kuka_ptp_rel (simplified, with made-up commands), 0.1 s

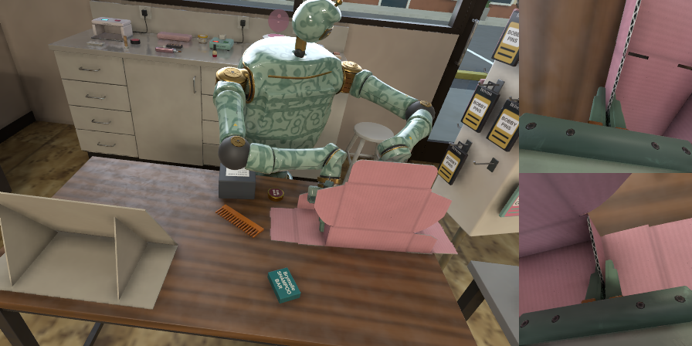R joints 89 22 -93 104 86 -118 -32, 551 -102 20, 46 -23 -86, -45 -89 0, 3. L joints 95 25 -90 91 116 -104 -18, 537 93 36, 0 -2 -100, 90 -44 1, 3. Torso joints 227. Base. Camera 1077 -613 686, -73 38 -57, 41 91 8

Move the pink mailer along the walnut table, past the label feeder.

R: PTP_REL {A1 1.44, A2 0.45, A3 0.53, A4 1.05, A5 2.05, A6 -0.93, A7 0.27}
R: GRIP(0.0)
L: PTP_REL {A1 1.64, A2 0.07, A3 -0.03, A4 0.65, A5 1.96, A6 -1.06, A7 1.28}
L: GRIP(0.2)
